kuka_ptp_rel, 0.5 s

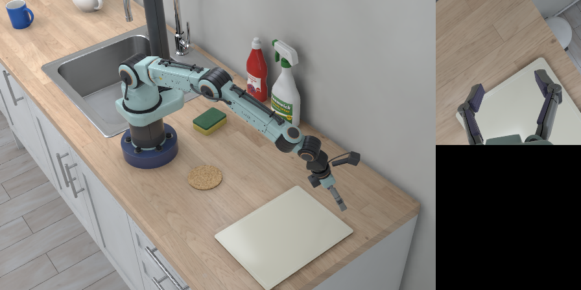R joints -14 70 4 47 -21 46 -38, 538 237 988, 15 37 -92, 94 -34 2, 70. Camera 1222 -557 2073, -63 41 -66, 59 81 -6

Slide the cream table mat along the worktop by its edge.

PTP_REL {A1 -0.62, A2 9.45, A3 2.72, A4 -10.42, A5 12.22, A6 -6.72, A7 13.14}
